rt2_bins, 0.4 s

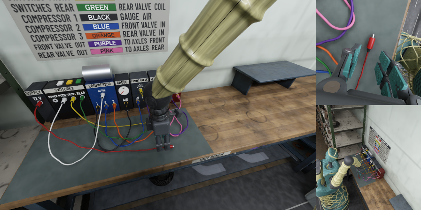R 459 -45 52, 1 -8 -100, -100 -5 0, 44. Head -4 39. Camera 136 -6 500, 78 -5 -62, -7 -100 0

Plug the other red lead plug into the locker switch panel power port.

0 130 125 115 128 128 126 204 128 128
